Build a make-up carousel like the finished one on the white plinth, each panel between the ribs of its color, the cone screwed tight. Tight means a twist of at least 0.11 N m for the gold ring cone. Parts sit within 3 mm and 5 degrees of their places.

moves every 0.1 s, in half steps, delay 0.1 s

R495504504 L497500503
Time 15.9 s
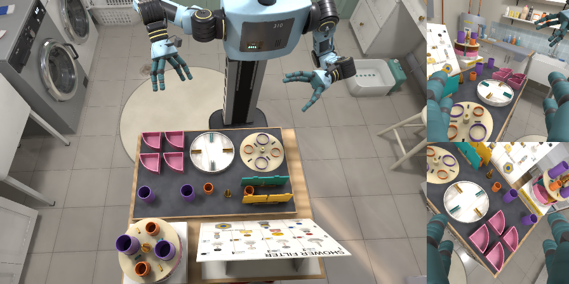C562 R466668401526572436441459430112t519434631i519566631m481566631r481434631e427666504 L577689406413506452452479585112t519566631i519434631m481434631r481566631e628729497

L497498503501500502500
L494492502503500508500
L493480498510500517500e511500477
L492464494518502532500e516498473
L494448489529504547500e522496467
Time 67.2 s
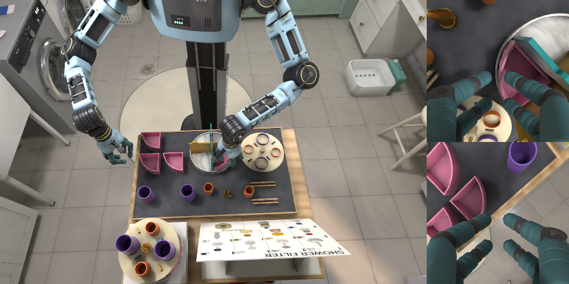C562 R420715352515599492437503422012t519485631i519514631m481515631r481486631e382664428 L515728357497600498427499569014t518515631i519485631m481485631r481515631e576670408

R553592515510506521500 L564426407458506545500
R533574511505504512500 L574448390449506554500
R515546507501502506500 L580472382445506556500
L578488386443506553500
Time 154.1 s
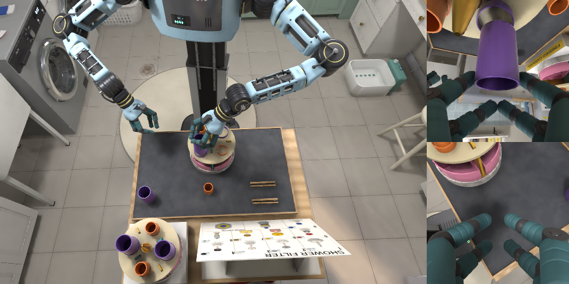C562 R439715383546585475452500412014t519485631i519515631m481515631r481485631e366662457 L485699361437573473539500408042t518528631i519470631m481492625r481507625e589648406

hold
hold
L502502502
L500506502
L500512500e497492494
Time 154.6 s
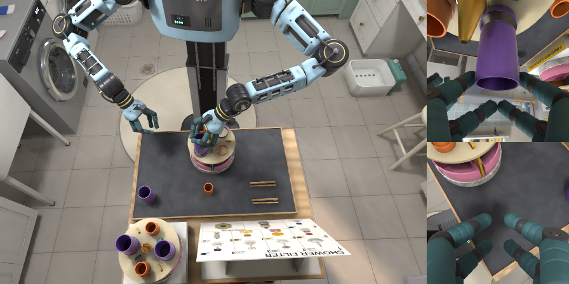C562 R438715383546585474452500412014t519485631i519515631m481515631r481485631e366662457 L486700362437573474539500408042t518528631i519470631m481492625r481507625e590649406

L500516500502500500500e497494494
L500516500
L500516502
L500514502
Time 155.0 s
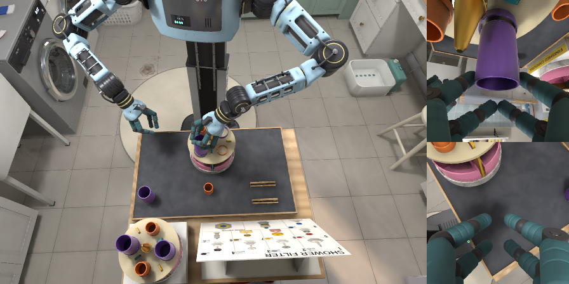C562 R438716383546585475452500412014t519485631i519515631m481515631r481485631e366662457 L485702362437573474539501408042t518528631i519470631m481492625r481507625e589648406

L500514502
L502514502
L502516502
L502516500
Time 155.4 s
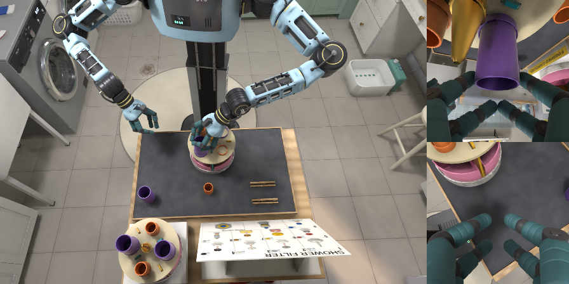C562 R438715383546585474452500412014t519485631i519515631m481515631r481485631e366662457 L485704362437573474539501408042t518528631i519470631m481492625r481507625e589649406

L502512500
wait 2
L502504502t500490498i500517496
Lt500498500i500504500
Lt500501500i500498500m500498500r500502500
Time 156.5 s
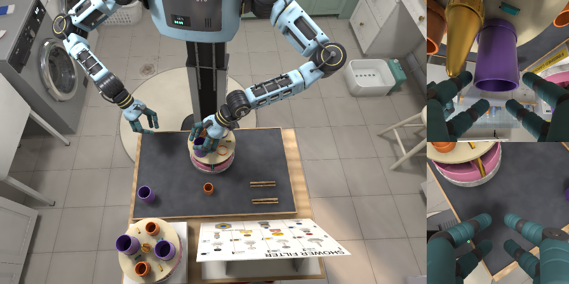C562 R438715383546585475452500412014t519485631i519515631m481515631r481485631e366662457 L486706362437573474539501408062t518538631i519461631m481477628r481522629e589650406

Lm500490502r500511502
Li500503500m500494501
L502494502
L508474505502498500500r500502500
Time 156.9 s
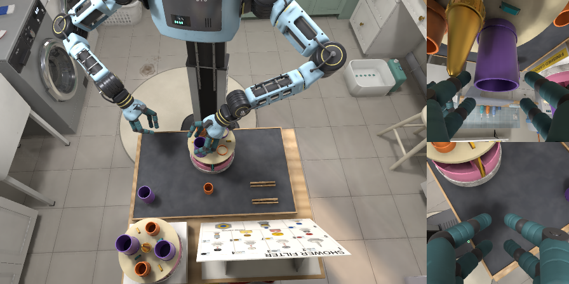C562 R438715383546585475452500412014t519485631i519515631m481515631r481485631e366662457 L486706362437573474539501408061t519538631i519461631m481464631r481537631e589650406

L516452503510490503500
L528436496528472506500
L535438485545452510500
L534464475561436513500
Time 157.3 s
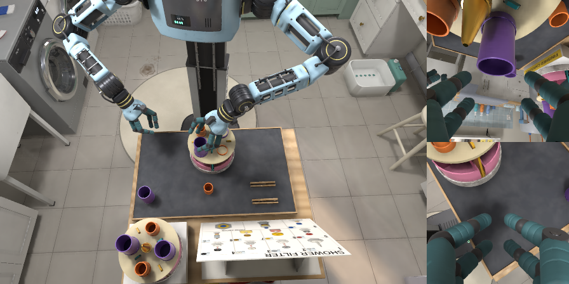C562 R438715383546585475452500412014t519485631i519515631m481515631r481485631e366662457 L489698361438574475547510413060t519538631i519462631m481463631r481538631e591647407

L529494468569426514500
L523522464571422514500
L520534460571418512500
L520542460569416510500
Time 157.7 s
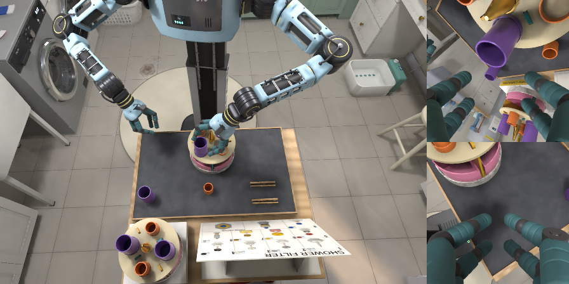C562 R438715383546585475452500412014t519485631i519515631m481515631r481485631e366662457 L494697356442579480575544451060t519538631i519462631m481463631r481538631e591646407

L517542461569416510500e476508480
L519544462568414508500e476506480
L519544462566414508500e474504478
L519544462564412505500e470510477
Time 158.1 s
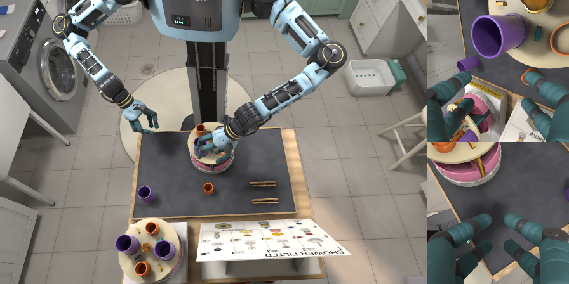C562 R438715383546585474452500412014t519485631i519515631m481515631r481485631e366662457 L497704349446583486582556513060t519538631i519462631m481463631r481538631e587648404

L519542462564412503500
L519542462562410501500
L517544461562410501500
L517548461560408499500
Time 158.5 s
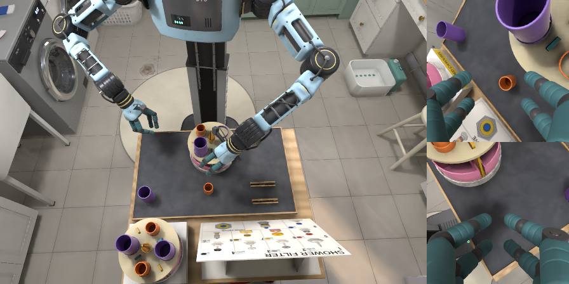C562 R438715383546585474452500412014t519485631i519515631m481515631r481485631e366662457 L500711342450586491558541570060t519538631i519462631m481463631r481538631e582650400

L515558461558410499500
L511576463552414496500
L505588468545426496500e438524477
L500588480530448497500
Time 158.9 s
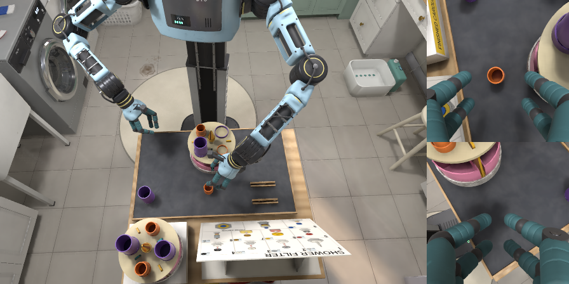C562 R438715383546585474452500412014t519485631i519515631m481515631r481485631e366662457 L503722335454589497513510599060t519538631i519462631m481463631r481538631e574654397

L497570490516470497500
L496544498
hold
hold
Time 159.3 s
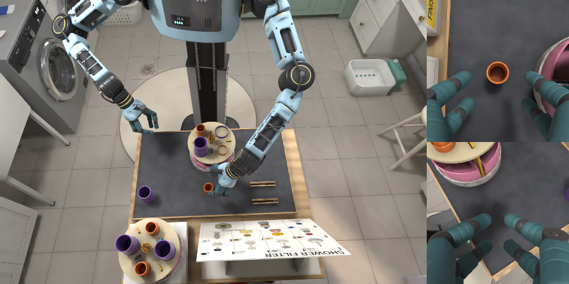C562 R438716383546585475452500412014t519485631i519515631m481515631r481485631e366662457 L502733333456590498494499600060t519538631i519462631m481463631r481538631e566658395

hold
hold
L498518502498498500500t500495500i500505500m500505500r500495500
L496536504498496500500
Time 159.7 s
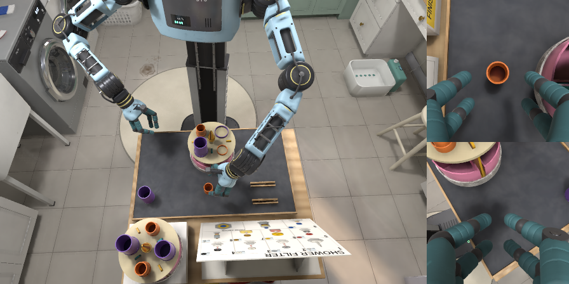C562 R438715383546585475452500412014t519485631i519515631m481515631r481485631e366662457 L502733333456590498494500600060t519538631i519462631m481463631r481538631e566659395

L492552503498496500500t500495500i500505500m500505500r500495500
L492556503i500503500m500503500
L492550501t500493499i500511498m500510498r500490498
L494542501t500497500i500505500m500505500r500495500
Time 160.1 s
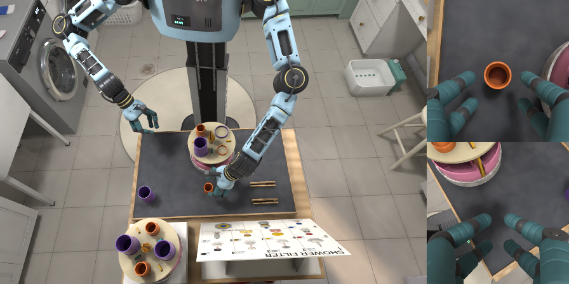C562 R438715383546585474452500412014t519485631i519515631m481515631r481485631e366662457 L501741333456590496493500600049t519532631i519467631m481468631r481533631e562662395

L498528502t500501500i500499500m500499500r500501500
Li500496501m500496501r500503501
Lr500503500
hold
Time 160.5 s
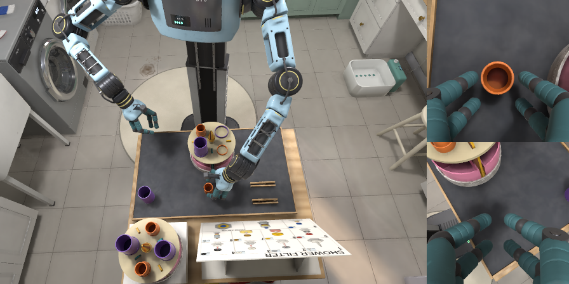C562 R438715383546585475452500412014t519485631i519515631m481515631r481485631e366662457 L500745333456590496493501600046t519531631i519469631m481469631r481531631e559665396

Lr500501500
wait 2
Lt500494500i500506500m500506500r500494500
L500500500500502500500t500488500i500512500m500512500r500488500
Lt500488500i500512500m500512500r500488500
L500500500500504500500t500495500i500505500m500505500r500494500
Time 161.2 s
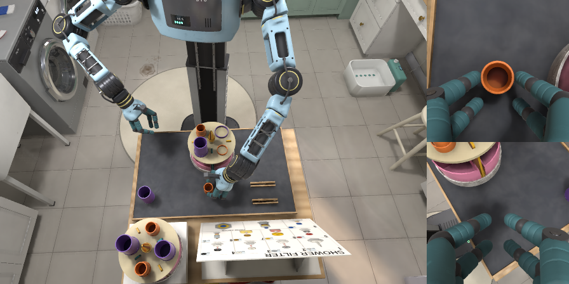C562 R438715383546585475452500412014t519485631i519515631m481515631r481485631e366662457 L500745333456590497493500600033t519524631i519475631m481476631r481524631e558665396

L500502500500504500500t500497499i500508497m500505498r500495498
L500498500500504500500t500492497i500517494m500511495r500489496
L500482502t500489496i500521492m500515494r500485494
L500458502t500488496i500519493
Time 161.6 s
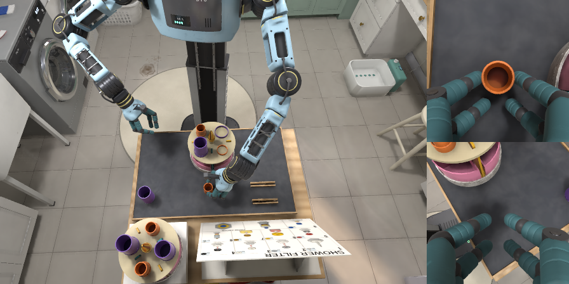C562 R438716383546585475452500412014t519485631i519515631m481515631r481485631e366662457 L500745333456590498495500600031t519524631i519477631m481486628r481515629e557665395

L502428504t500485496i500522493m500509497r500491497e543460492
L503406506e553450492
L509394517r500497499e562446497
L514392529e568448506
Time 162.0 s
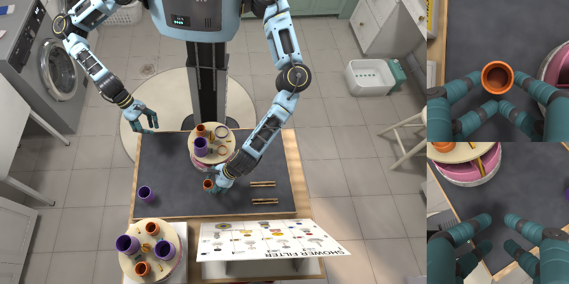C562 R438715383546585475452500412014t519485631i519515631m481515631r481485631e366662457 L500733333457590497495501600030t519522631i519476631m481494626r481507626e564660395

L520396548e577450517
L528406567e582450527
L537426587
L543446604
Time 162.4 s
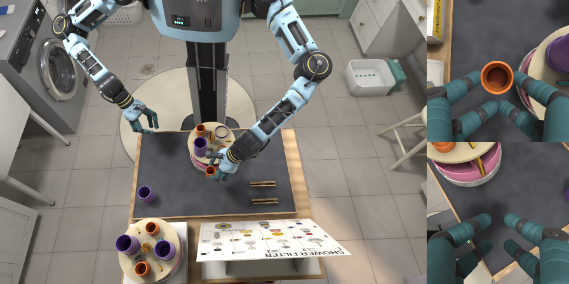C562 R438716383546585475452500412014t519485631i519515631m481515631r481485631e366662457 L504715341457590497495501600030t519522631i519476631m481494626r481507626e577651397

L547468610
L545486606504500500500
L535508585
L523524560
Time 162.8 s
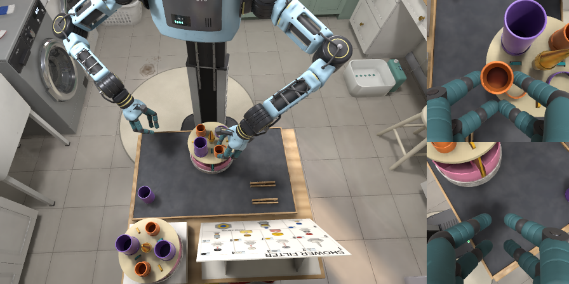C562 R439715383546585475452500412014t519485631i519515631m481515631r481485631e366662457 L511710358457590497495501600030t519522631i519476631m481494626r481507626e591646407

L511524533
hold
hold
hold
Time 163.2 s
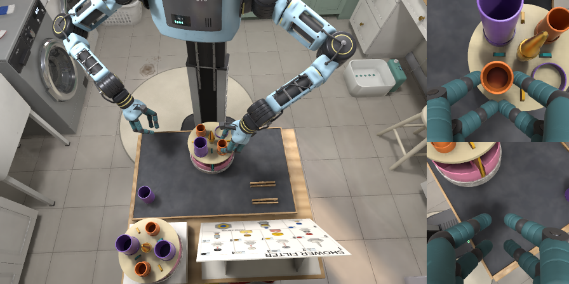C562 R439716383546585475452500412014t519485631i519515631m481515631r481485631e366662457 L513713364456590498495500600030t519522631i519476631m481494626r481507626e595646412

hold
L502504502
L502508504
L500514504498500502500
L500516504
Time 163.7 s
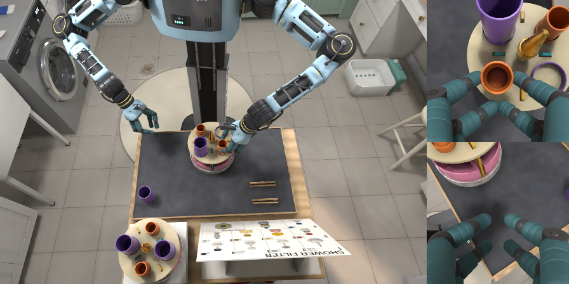C562 R439715383546585475452500412014t519485631i519515631m481515631r481485631e366662457 L513713364456590498495500600030t519522631i519476631m481494626r481507626e595646412

L500516504
L502516504498500500500
L502514502
L502514502
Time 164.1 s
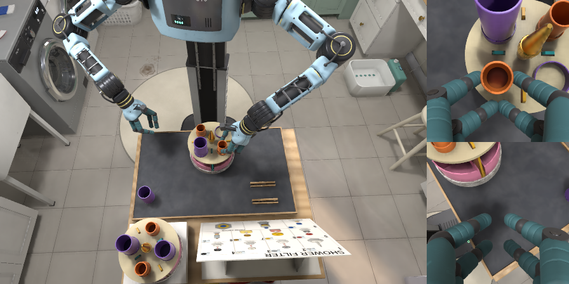C562 R439715383546585475452500412014t519485631i519515631m481515631r481485631e366662457 L513716365456590497495501600030t519522631i519476631m481494626r481507626e595647412

L502514504
L502516504
L502514504
hold
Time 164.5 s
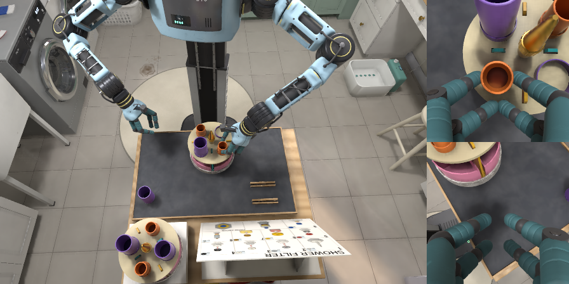C562 R439715383546585475452500412014t519485631i519515631m481515631r481485631e366662457 L514718365456590497495501600030t519522631i519476631m481494626r481507626e595648412

hold
hold
R501502486489490507500t500488500i500511500m500512500r500488500 Lt500493498i500513496m500502499r500498499
R501500468478476518500t500477500i500523500m500523500r500476500 Lt500499500i500501500m500501500r500499500
R499498446463456533500 Lt500502500i500498500m500498500r500502500
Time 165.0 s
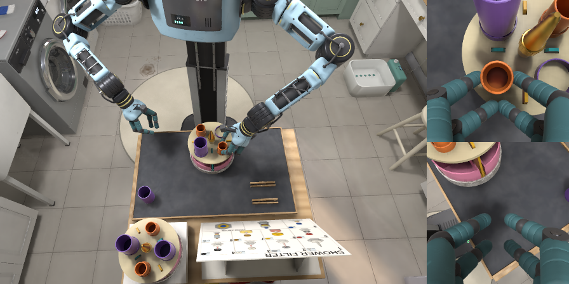C562 R438716382546585474453498412018t519482631i519517631m481517631r481483631e366662456 L514719365456590497495501600030t519522631i519476631m481494626r481507626e595648412

R498498428452442546500t500488500i500514500 L502498502t500504500i500497500m500496500r500504500
R499498414447430556500 L506480501t500509500i500492499m500485502r500515502
R500498408444426564500r500498500 L514454495500498502500t500510500i500491499m500481503r500519503
R500496406448422568500 L534432479497494508500t500505500i500497500m500482504r500517504
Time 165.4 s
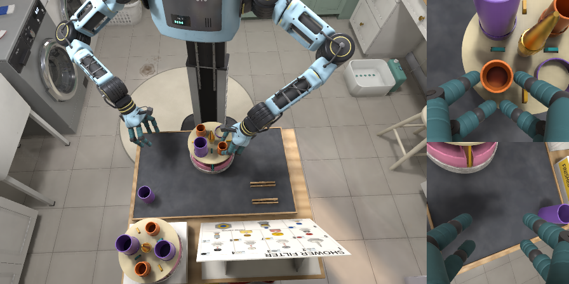C562 R438715371535587465485468406058t519462631i519537631m481537631r481463631e370665449 L514718365456590497495501600040t519527631i519471632m481489627r481512627e595648413

R498496405450422572500 L554424456497490516500m500488503r500512503
R500496406455422576500 L574448430496486526500i500502500m500493502
R500496406459424579500 L586482409497482534500m500496501
R500498404463426581500 L591520399497480538500r500502500
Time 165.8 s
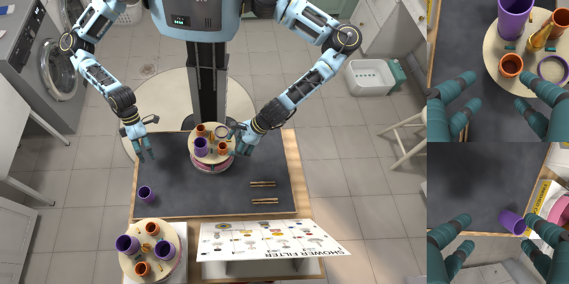C562 R437715354518586452543449426059t519462631i519538631m481537631r481462631e376666437 L521706358450586493490502599048t519532631i519468631m481471631r481529631e600643417

R498500402467428583500 L585542403495480536500
R496508403471430584500 L565554425496484528500m500499500e483528485
R496516409477436580500e552476434 L542554451496490518500
R496528427482452565500 L520540478497494510500
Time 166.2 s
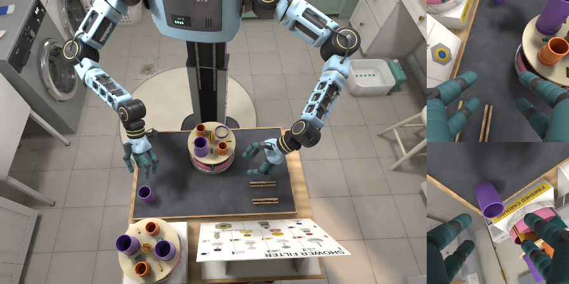C562 R437715337502580439588471464059t519462631i519538631m481537631r481462631e384664426 L536711342434574486479500598048t519532631i519468631m481469631r481531631e599647417

R494534447488468547500
R496528472494482526500
R497516490
hold
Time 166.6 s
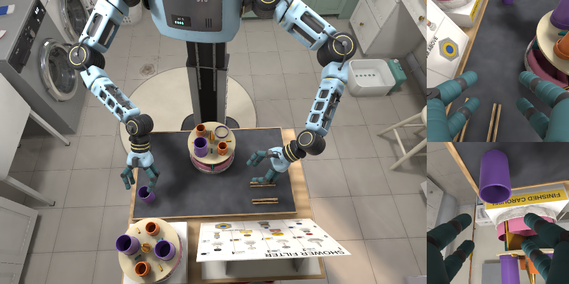C562 R436719325492574433599499487059t519462631i519538631m481537631r481462631e391662419 L538716338431570484477500597048t519532631i519468631m481469631r481531631e597649416

hold
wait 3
R498502502 L498500502
L496500502
R496502502
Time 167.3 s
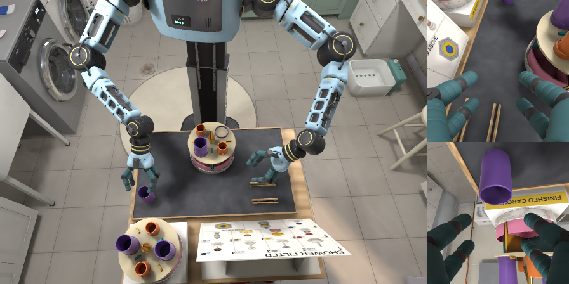C562 R436720325492573433599500489059t519462631i519538631m481537631r481462631e392662419 L538716339431571483477500597048t519532631i519468631m481469631r481531631e597649416

hold
hold
hold
hold
R498518498498504500500
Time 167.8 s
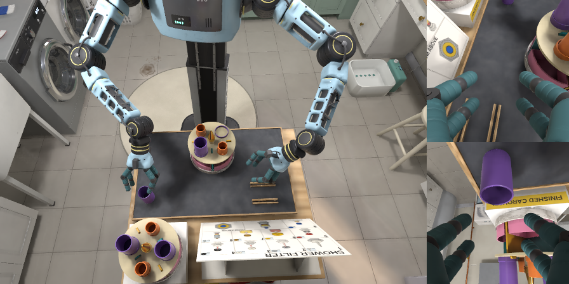C562 R436720325492573433599500489059t519462631i519538631m481537631r481462631e391662419 L538716338431571483477500597048t519532631i519468631m481469631r481531631e597649416

R495536494498506500500
R495552490
R495556488
R497550490
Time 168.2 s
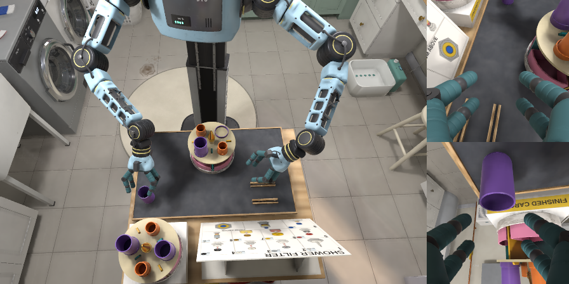C562 R436725324491573432599500486059t519462631i519538631m481537631r481462631e394664418 L538716339431571483477500597048t519532631i519468631m481469631r481531631e597649416

R497542494
R498526498
R498514500
hold
